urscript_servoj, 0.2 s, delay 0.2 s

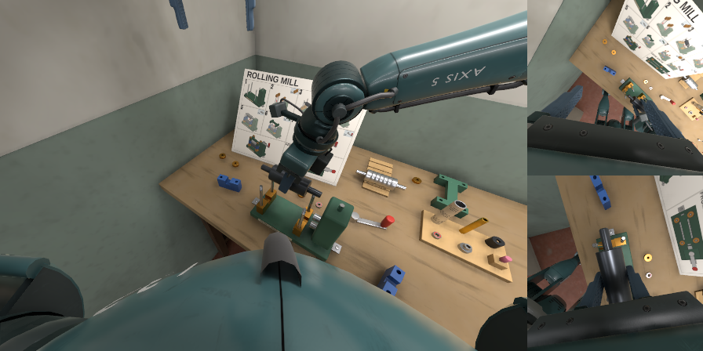R joints 123 27 -114 120 -73 59 25, 369 -35 170, 11 18 -98, 87 -50 0, 40. L joints 129 13 -100 52 -59 113 -139, 510 117 426, 0 1 -100, 0 -100 -1, 110. Torso joints 407. Base. Head 4 48. Camera 108 5 473, 67 5 -74, 7 -100 0
servoj([2.1456, 0.4697, -1.9922, 2.0992, -1.2783, 1.0222, 0.4428]) # right
rq_move(163) # right
servoj([2.2460, 0.2332, -1.7536, 0.8992, -1.0362, 1.9641, -2.4310]) # left
rq_move(0) # left
set_torso([0.407])
set_base([0.000, 0.000, 0.0000])
set_head([0.0682, 0.8390])

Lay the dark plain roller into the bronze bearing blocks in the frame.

servoj([2.0535, 0.4204, -2.0863, 2.1163, -1.4491, 0.9184, 0.5525]) # right
rq_move(188) # right
servoj([2.2468, 0.2356, -1.7532, 0.9032, -1.0356, 1.9634, -2.4290]) # left
set_head([0.0678, 0.8368])
